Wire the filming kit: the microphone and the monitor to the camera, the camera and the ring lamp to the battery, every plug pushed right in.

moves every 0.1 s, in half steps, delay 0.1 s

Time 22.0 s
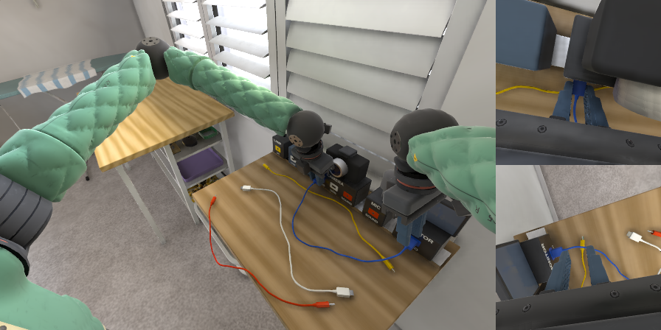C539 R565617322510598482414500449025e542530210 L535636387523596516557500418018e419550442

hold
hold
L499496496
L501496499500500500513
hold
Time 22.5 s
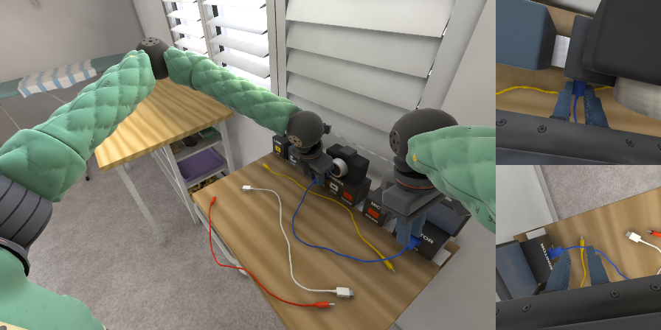C539 R565616322510598482414500449025e542529210 L535636387523596516557500418018e419550442

hold
hold
hold
hold
L496490496
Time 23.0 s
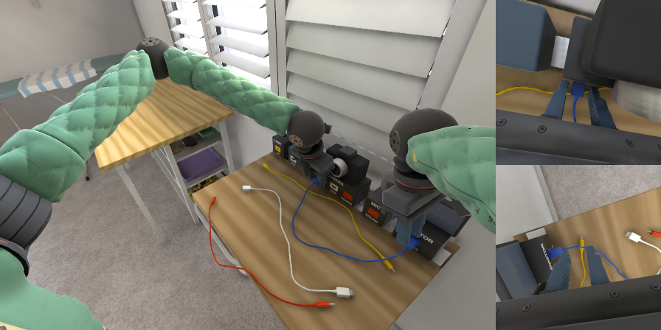C539 R565616322510598482414500449025e542529210 L536636387523596516557500418031e419550442

L493484495
L487474495500498500500
L483468499500492500500
L478470506499484501500
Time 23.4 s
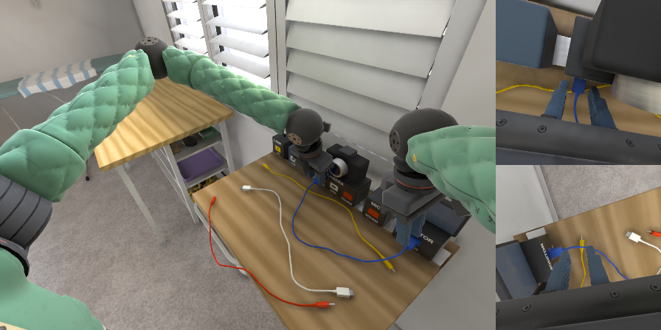C539 R565616322510598482414500449025e542529210 L535634387523596516557500418031e418549442

L472480514499476501497
L468492524499468501500e489500502
L466498528499462501500
L467498530500460503500
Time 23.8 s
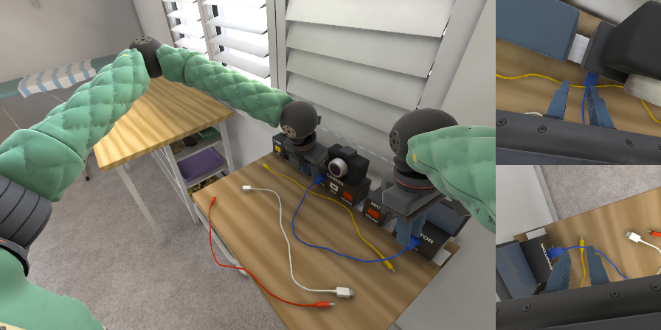C539 R565616322510598482414500449025e542530210 L529630390520596519570500428028e413548443

L466498528500462503500
L465500529500462500500
L465500529500460500500e484506506
L466498528499462501500e491504502
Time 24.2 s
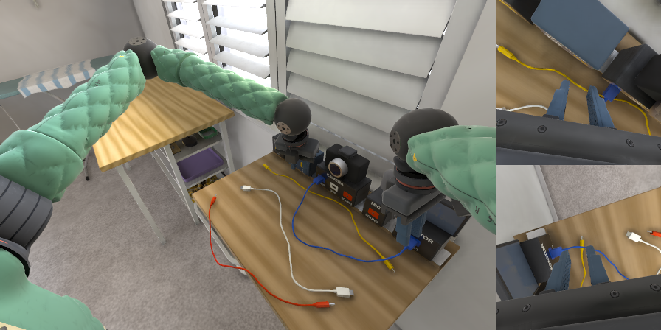C539 R565616322510598482414500449025e542530210 L523631396513597522587500450028e408550445

L466498528499462501500e486506505
L466500528499462501500e486508505
L466500528499460501497
L467498530499460501500
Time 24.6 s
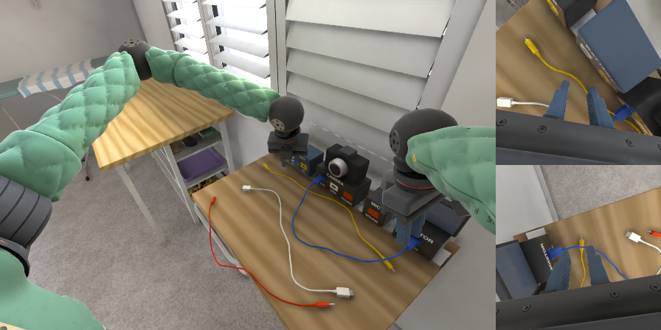C539 R565616322510598482414500449025e542530210 L516631402506597524597500476028e403550446

L468498527499462499500
L466498528499462499500
L466498528499462501500
L468498527499462501500
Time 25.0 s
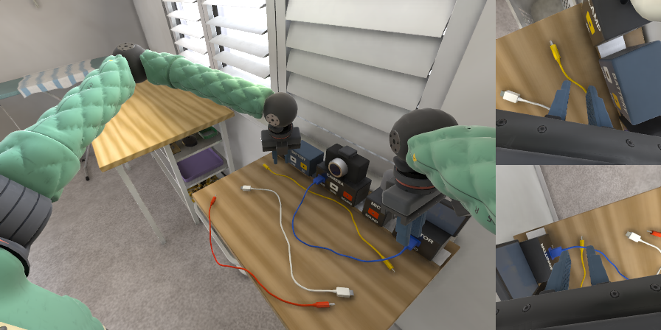C539 R565616322510598482414500449025e542530210 L509632409500597523600499504025e396553448

L468500527499462499500e486506502
L468506524499462499500
L468512524499462499500
L472522520499464501500
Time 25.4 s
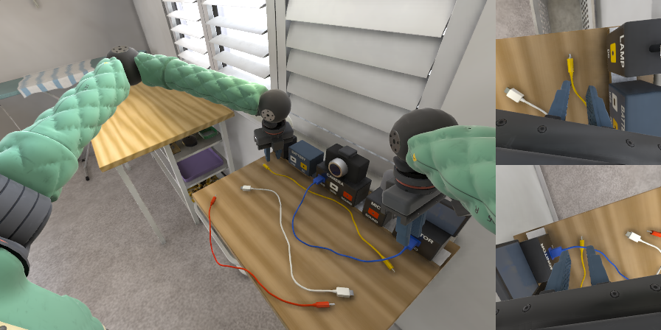C539 R565616322510598482414500449025e542530210 L503633415494598521595500530025e390555449

L478528514499468501500
L484524509500476500500
L488518505500484500500
hold
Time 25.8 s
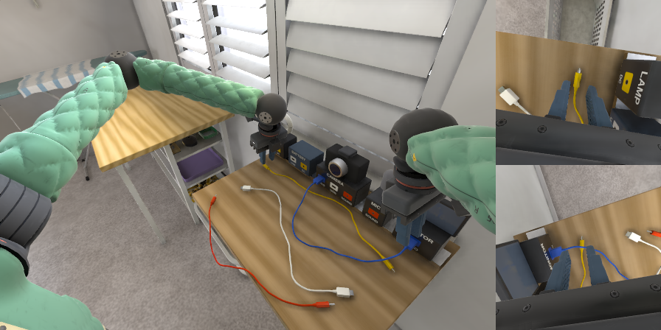C539 R565616322510598482414500449025e542530210 L498638418489598518586500551025e387558450

hold
hold
L499496499
L499498499
L499506499501498499500
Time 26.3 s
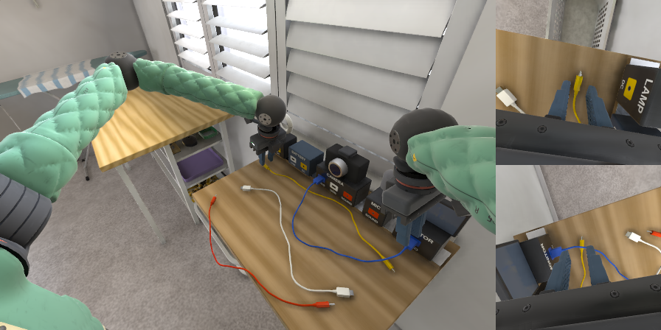C539 R565616322510598482414500449025e542530210 L498639419488598517584501554025e387558450

L500514497
L500520497
L500522497e518504500
L497520497e516502499
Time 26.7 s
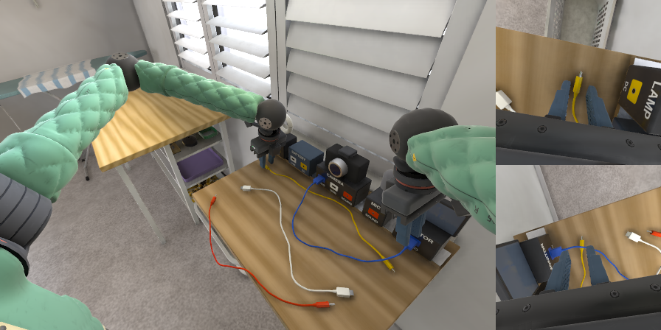C539 R565616322510598482414500449025e542530210 L498643419489598518584500554025e388559450

L499512499e517500498
L499504499
hold
hold
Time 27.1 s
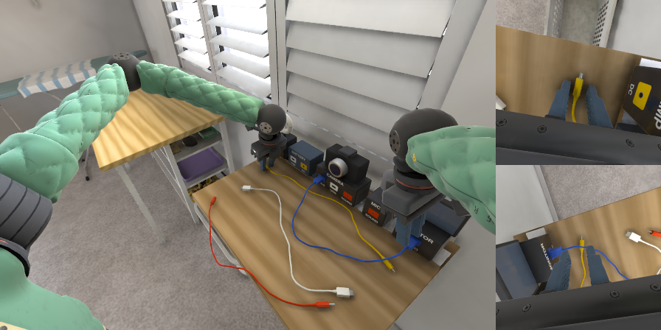C539 R565616322510598482414500449025e542530210 L498646419489598518584500554025e388559450

L497496497499500499475
hold
L499496499500500500500
hold
hold
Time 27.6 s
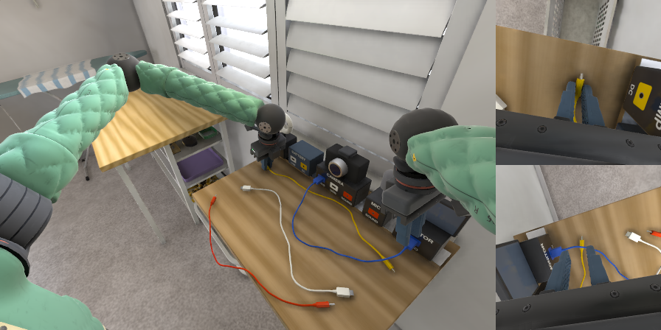C539 R565616322510598482414500449025e542530210 L498646419489598517584500554010e388560450

hold
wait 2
L497490497500502500500
L494478497500506500500
L493462498500514500500
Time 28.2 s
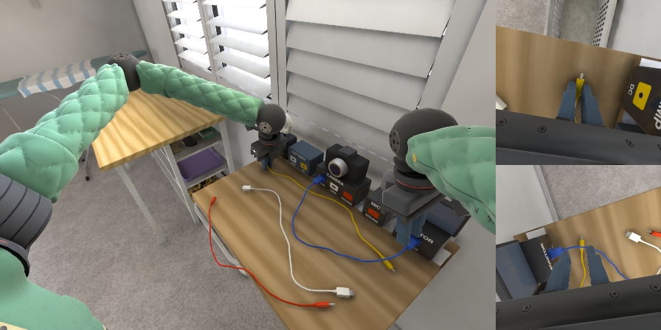C539 R565616322510598482414500449025e542530210 L498646419489598517584500554010e388560450

L490452498500522500500
L492452500500530500500
L493460501500534500500
L497474503500538500500e494494500
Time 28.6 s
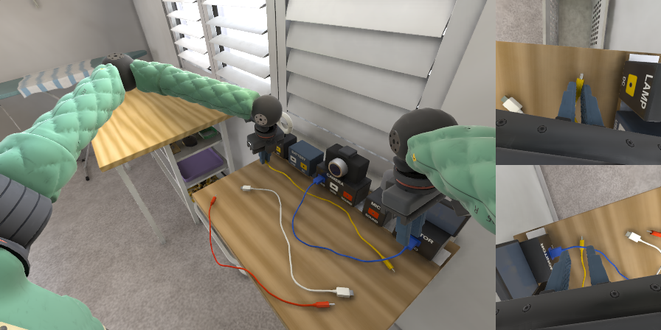C539 R565616322510598482414500449025e542530210 L496638419492598519591500541010e384559450

L500486503500538500500e501494499
L501492504501540499500
L498494504501540499500
L498492504500540500500
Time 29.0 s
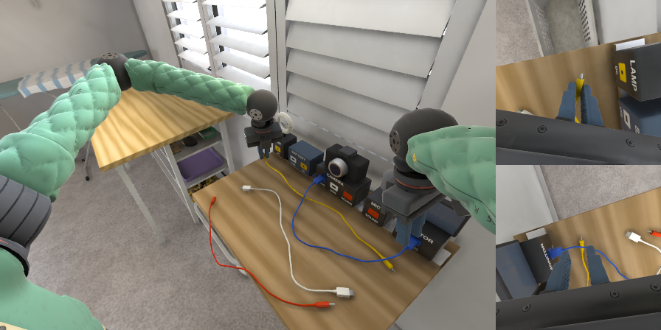C539 R565616322510598482414500449025e542530210 L496635420497598520599500515010e380559450

L498490504500540500500
L500492503500538500500
L498492504500540500500
L498492504500540500500e494500500
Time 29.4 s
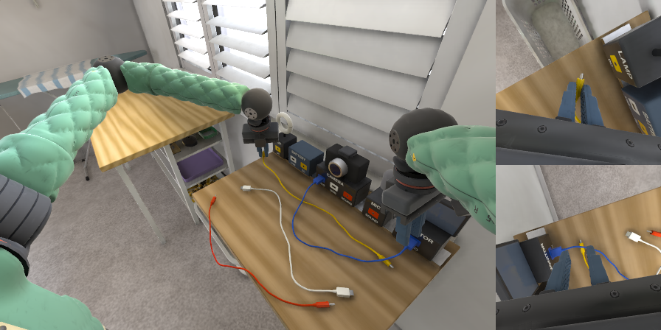C539 R565616322510598482414500449025e542530210 L496634421503598520599499487010e376561450

L499492501501540499500
L499492501501540499500
L499492501500540500500
L498492504500538500500
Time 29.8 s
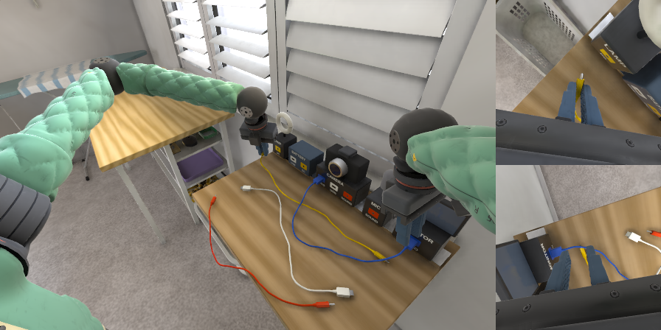C539 R565616322510598482414500449025e542530210 L496633422509598519591499458010e372562450

L500492503500540500500
L500492503500540500500
L500494503501538501500
L504500504500532500500e503496500
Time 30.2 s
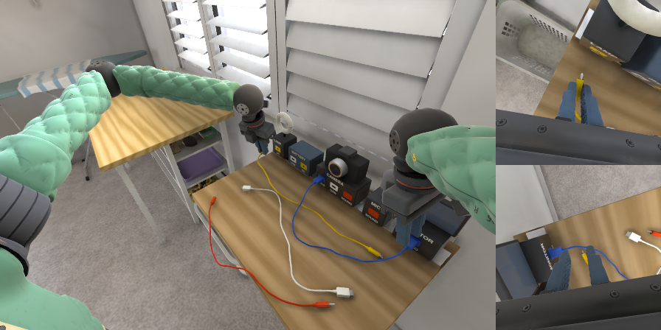C539 R565616322510598482414500449025e542530210 L496632423514598515575499434010e368564450

L510508508500528500500
L514514509501520499500
L517518509501514499500
L512516508500508500500
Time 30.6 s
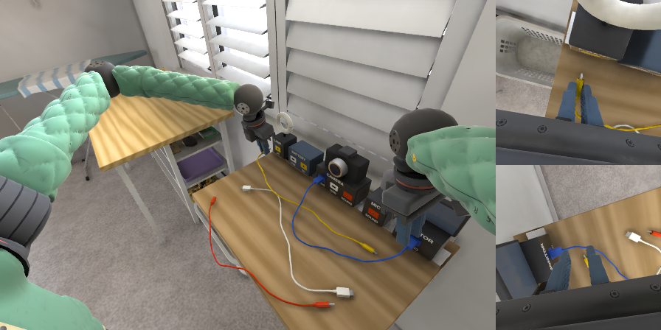C539 R565616322510598482414500449025e542530210 L498634425517598512561500421010e368564450

L508508503500504500500
L503500500500502500500
hold
hold
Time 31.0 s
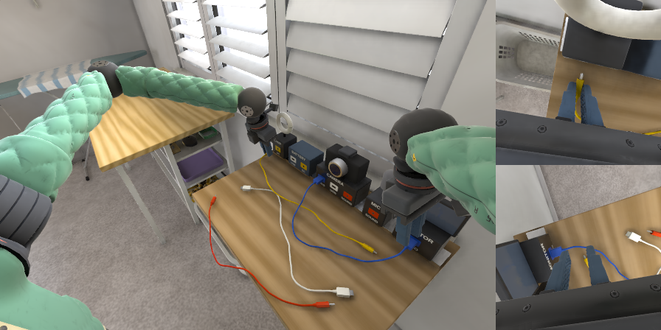C539 R565616322510598482414500449025e542530210 L501637427517598512558500418010e369564450

hold
L503496500
L508496500
L513496502
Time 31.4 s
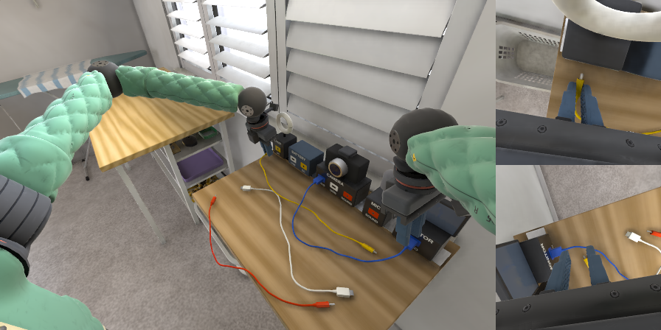C539 R565616322510598482414500449025e542530210 L501637427517598512558500418010e370564450

L514496504
L513496505
L510496505
L510496505
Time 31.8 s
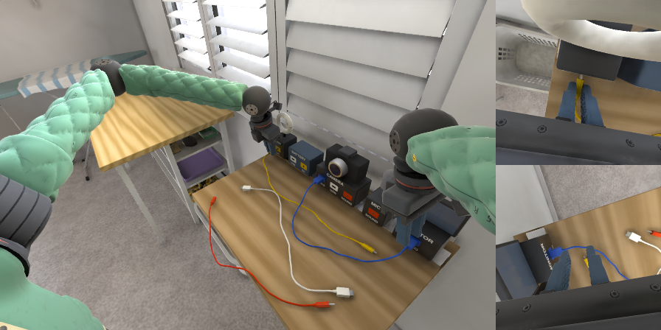C539 R565616322510598482414500449025e542530210 L504637428517598512558500418010e372563450

L510496505
L511496506
L514496509
L514496509
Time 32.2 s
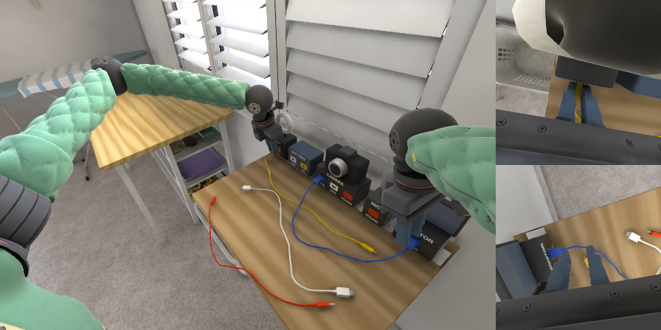C539 R565616322510598482414500449025e542530210 L506637429517598511558500418010e374562450

L511496506
L511496506503500497500
hold
hold
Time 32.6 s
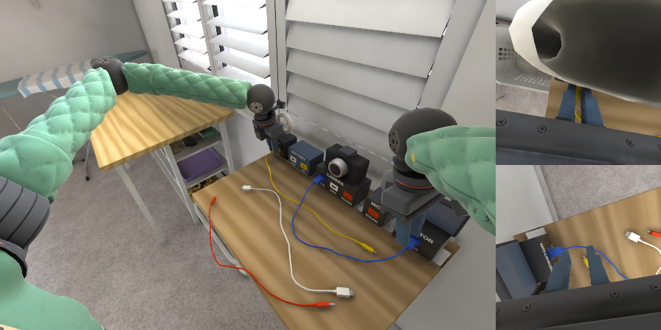C539 R565616322510598482414500449025e542530210 L506637430516598511557500418010e376562450

L503496503
L496496498
L494496497
L496496496
